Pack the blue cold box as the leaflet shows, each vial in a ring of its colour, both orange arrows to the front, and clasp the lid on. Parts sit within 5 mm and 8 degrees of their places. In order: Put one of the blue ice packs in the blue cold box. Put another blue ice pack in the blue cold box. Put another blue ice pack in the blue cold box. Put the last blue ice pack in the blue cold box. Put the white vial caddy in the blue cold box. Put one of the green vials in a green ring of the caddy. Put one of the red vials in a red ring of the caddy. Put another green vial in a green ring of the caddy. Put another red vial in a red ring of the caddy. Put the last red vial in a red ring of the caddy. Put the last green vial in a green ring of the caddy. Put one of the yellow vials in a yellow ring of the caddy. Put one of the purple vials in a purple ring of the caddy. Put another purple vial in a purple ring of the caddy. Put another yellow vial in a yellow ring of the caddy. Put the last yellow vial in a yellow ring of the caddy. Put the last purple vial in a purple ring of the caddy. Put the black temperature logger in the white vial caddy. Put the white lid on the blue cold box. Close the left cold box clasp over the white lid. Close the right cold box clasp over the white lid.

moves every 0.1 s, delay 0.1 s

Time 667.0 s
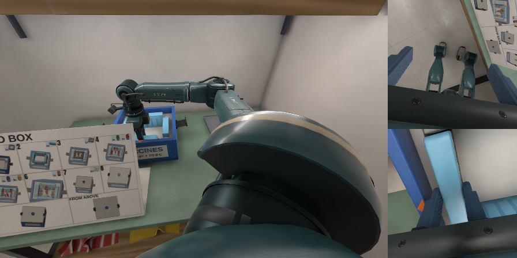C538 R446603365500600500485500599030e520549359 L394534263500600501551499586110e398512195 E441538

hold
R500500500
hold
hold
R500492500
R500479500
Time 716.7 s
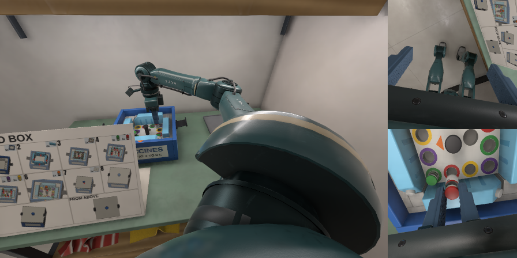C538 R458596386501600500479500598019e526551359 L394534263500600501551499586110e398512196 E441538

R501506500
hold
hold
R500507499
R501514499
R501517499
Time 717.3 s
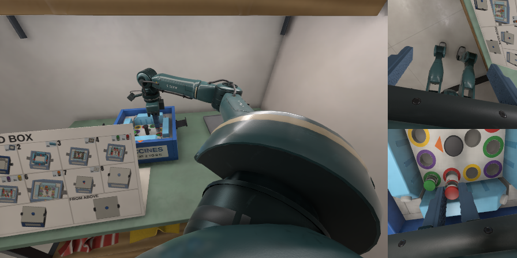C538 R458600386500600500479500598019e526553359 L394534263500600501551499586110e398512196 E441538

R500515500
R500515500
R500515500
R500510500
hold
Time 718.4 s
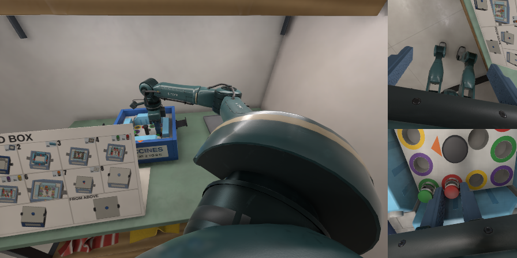C538 R458609386500600500479500598023e527555358 L394534263500600501551499586110e398512196 E441538

R500486500
R501473500
R505465500
R513467500500500500508
R528477501
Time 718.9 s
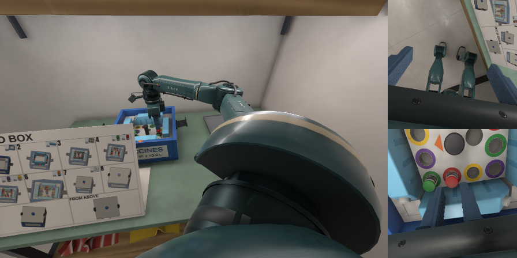C538 R459599386500600500479500598023e527553359 L394534263500600501551499586110e398512196 E441538

R542488502500501500500
R552496502
R555499501
R556500501
R557499501
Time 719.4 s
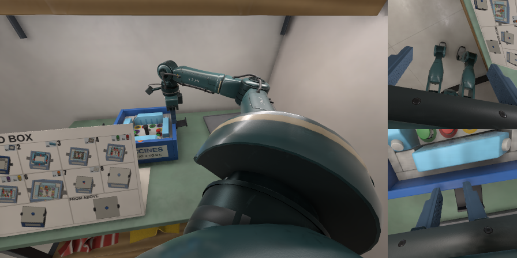C538 R480593386500600500480500598031e548547356 L394534263500600501551499586110e398512196 E441538

R557499501500501499500
R557499501e543483476
R557500501e539486474
R557499501
R557499501
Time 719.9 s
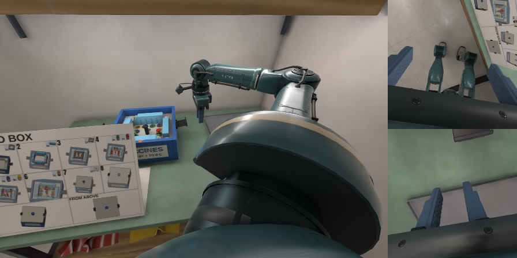C538 R510593387500600500481500598031e571538345 L394534263500600501551499586110e398512196 E441538

R557499501
R558499501500501500500
R558499501
R557500501500501499500e519494474
R557500501e516497476
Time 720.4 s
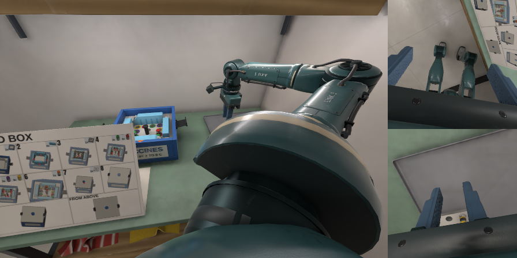C538 R540593387500600500482499598031e586531329 L394534263500600501551499586110e398512196 E441538

R557499501e514496477
R558498500499501500500e511497481
R557499500e509499484
R557500500e508501485
R557499501500501499500e506501488
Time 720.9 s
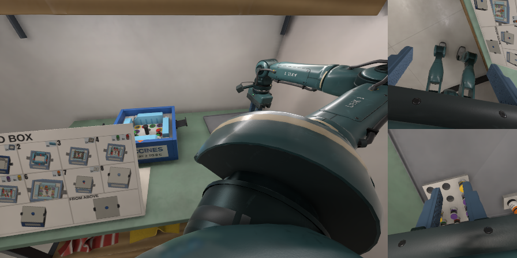C538 R570593388499600499483500599031e593529318 L394534263500600501551499586110e398512196 E441538

R557500501e504502492
R556504500e503506496
R554510500
R549522500
R541533501500501499500
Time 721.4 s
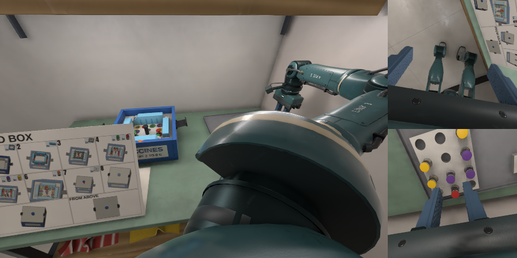C538 R599595388499600500484500599031e595532315 L394534263500600501551499586110e398512196 E441538

R527542501
R515546501
R507539501e498521506
R502528500
R500514500
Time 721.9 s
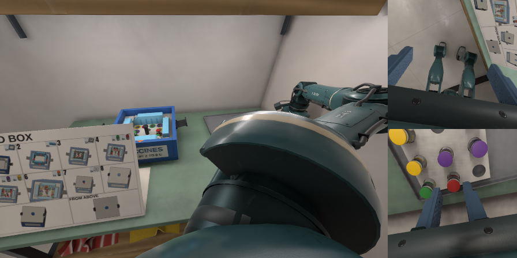C538 R612615389500600500485500599031e594542319 L394534263500600501551499586110e398512196 E441538

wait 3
R500500500
hold
R500501501
R500501501500500500481
hold
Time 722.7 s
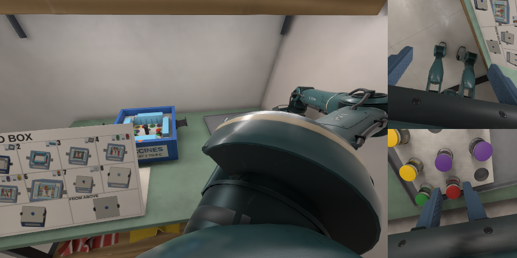C538 R612619389500600500485500599031e594543320 L394534263500600501551499586110e398512196 E441538

hold
hold
R500498500
R500487500500500500492
R498475500
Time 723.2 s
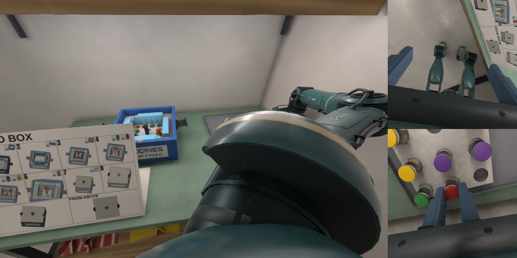C538 R612619389500600500485500599019e594543320 L394534263500600501551499586110e398512196 E441538

R492466500500501500500
R484465501500503500500
R470473503500507500500
R457484504500511500500
R448490504500513501500e499493500
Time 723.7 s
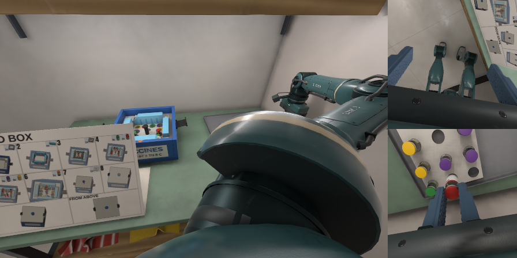C538 R606603390501600500490500600019e595535317 L394534263500600501551499586110e398512196 E441538

R445491504501513501500
R445491505501513501500
R445492505500513500500
R444492505500514501500
R444492504500514501500e490500517
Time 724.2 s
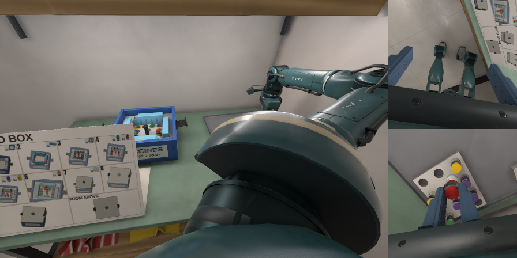C538 R578598392500600500513500599019e593531320 L394534263500600501551499586110e398512196 E441538

R445491504500513501500e489503518
R445491505500513500500e487505520
R445492504500513500500
R444492504501513500500
R444492504501514501500
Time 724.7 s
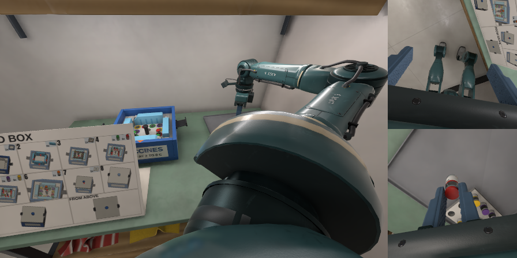C538 R549593393500600500537500593019e586532330 L394534263500600501551499586110e398512196 E441538

R445491505500514501500
R445491505500513501500
R445492504500513500500
R445492504500513500500
R445492504500514500500
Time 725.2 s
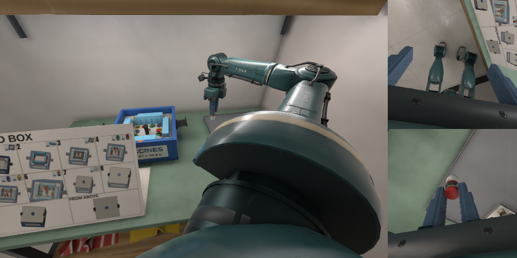C538 R520588396500600500558500582019e572537344 L394534263500600501551499586110e398512196 E441538

R444492504501514501500
R444492504501513501500
R445494504500513500500
R445497504500513500500
R444499504500513500500e449507512
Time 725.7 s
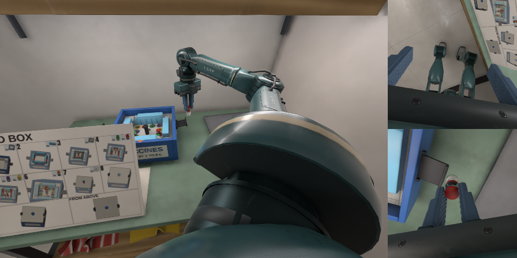C538 R491584398500600500576500565019e550546356 L394534263500600501551499586110e398512196 E441538

R444500504501513500500
R444500504501513500500
R444502504501513500500
R445502504501513500500
R446502504501513500500
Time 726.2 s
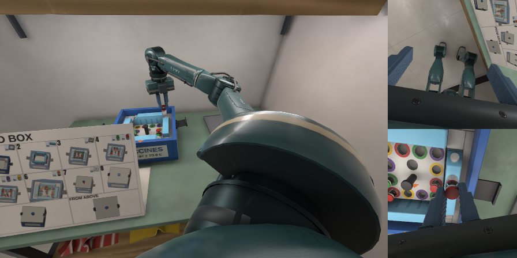C538 R462584400500600499589500545019e521548359 L394534263500600501551500586110e398512196 E441538

R449504503500512500500
R456508503500511500500
R470519502501507500500
R484530502
R495534502
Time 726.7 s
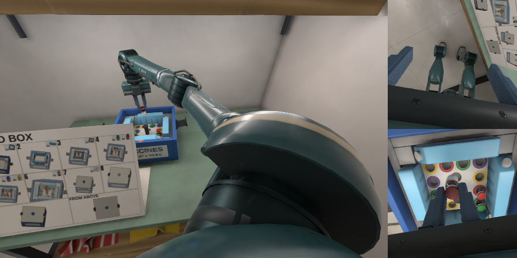C538 R438587401500600499596500527019e492544352 L394534263500600501551499586110e398512196 E441538

R499529501
R500517500
hold
hold
hold
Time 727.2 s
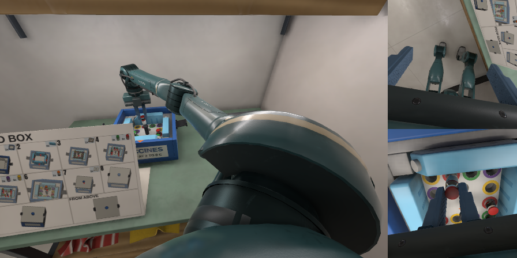C538 R436598402500600500596500526019e491550351 L394534263500600501551499586110e398512196 E441538

R499506501
R498512501
R499515501
R500514501
R500515500
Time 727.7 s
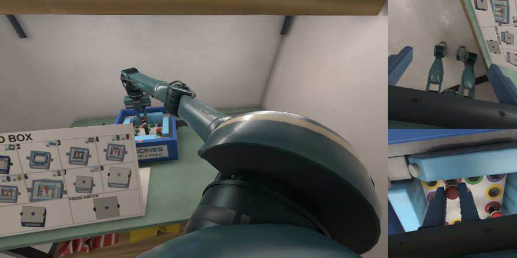C538 R436603402500600500596500526019e489551350 L394534263500600501551499586110e398512196 E441538

R500515499
R500509500
R500503500
hold
hold
R500500500499500500514
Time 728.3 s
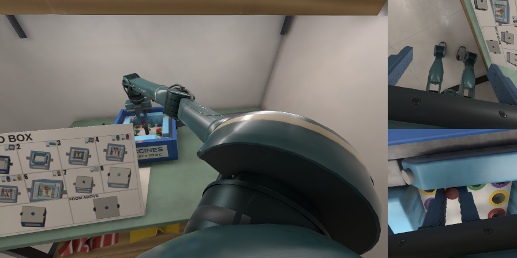C538 R435608402500600500596500526019e489553349 L394534263500600501551499586110e398512196 E441538

R500500500499500500504
R500500500
hold
R501498501
R500486500
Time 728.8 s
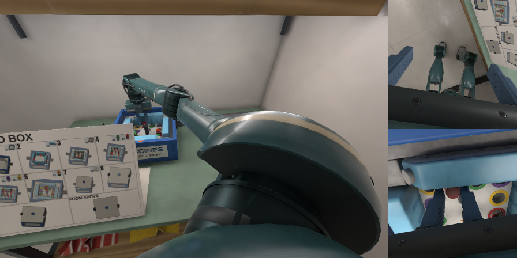C538 R435608402500600499596500526023e488553349 L394534263500600501551499586110e398512196 E441538

R501473500
R506466500501500500500
R515468499501500500508
R530479497
R544490495
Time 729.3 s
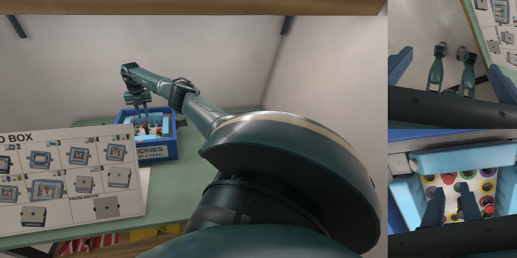C538 R438595402500600500596500526027e495549353 L394534263500600501551499586110e398512196 E441538

R553497493499501500500
R556498492
R557499492
R557500493
R557500493
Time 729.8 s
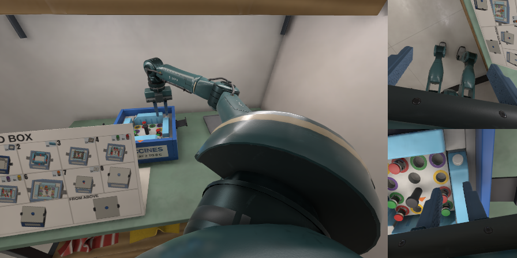C538 R465593398500600500597500526031e527552359 L394534263500600501551499586110e398512196 E441538

R557500492500501500500
R557500492
R557499492
R557499493
R556499493
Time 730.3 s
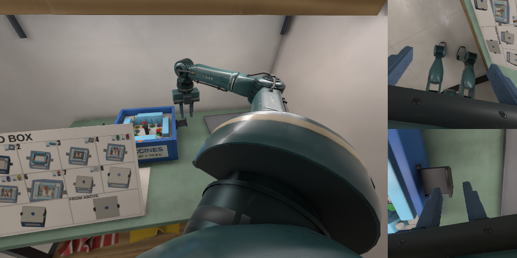C538 R495593394500600501597500525031e557545353 L394534263500600501551499586110e398512196 E441538

R557499492
R557499492e537476470
R557499492e533479469
R556499492e529482469
R557499492e526483468
